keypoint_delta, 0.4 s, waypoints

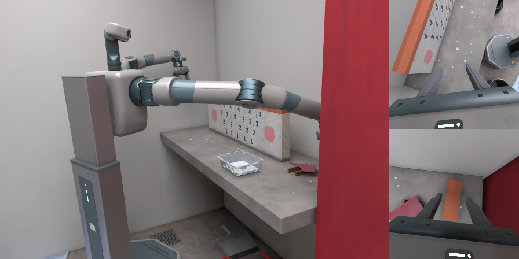R 609 510 1242, 38 91 14, 36 -1 -93, 74. L -66 252 2132, 30 91 -27, -66 0 -75, 70. Base. Camera 592, -2 25 97, 100 6 0

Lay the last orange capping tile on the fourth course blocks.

R500562501499499503499501503 L500500500 B500500500
